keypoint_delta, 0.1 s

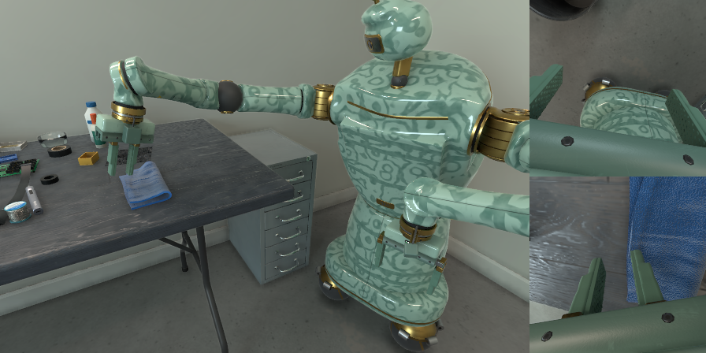R -336 288 620, -27 95 -14, 69 29 66, 28. L 324 513 515, 0 100 0, -71 0 70, 110. Camera 1089, 0 44 90, 100 0 0

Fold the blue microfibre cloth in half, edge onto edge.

R519495487506500494484496512 L500500500
